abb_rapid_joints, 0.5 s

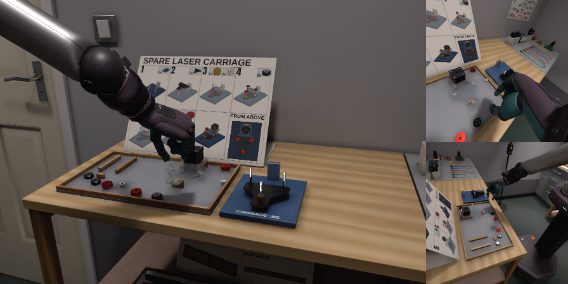R joints -43 52 -65 117 110 24 -38, 560 -89 112, 26 19 -95, 62 -79 1, 11, tips 15 29 124, 15 66 126, 6 43 74, -10 40 66, -21 39 60. Torso joints 724. Camera -26 -503 388, 83 46 -33, 48 -88 -2
MoveAbsJ [-42.8,52.2,-64.8,116.9,109.7,23.8,-37.6], vmax, fine, tool0;
g_MoveTo 10.6;
Set_thumb [15.1,28.8,124.1];
Set_index [15.5,65.5,125.6];
Set_middle [5.8,43.2,73.9];
Set_ring [-9.9,40.1,66.3];
Set_little [-20.9,38.7,59.8];
Set_torso [724.0];

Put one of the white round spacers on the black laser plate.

MoveAbsJ [-49.5,57.8,-62.6,120.8,127.5,42.7,-65.0], vmax, fine, tool0;
g_MoveTo 10.5;
Set_thumb [15.3,29.1,124.2];
Set_index [15.3,65.5,125.5];
Set_middle [5.7,43.2,74.1];
Set_ring [-9.9,40.2,65.6];
Set_little [-20.6,38.8,59.9];
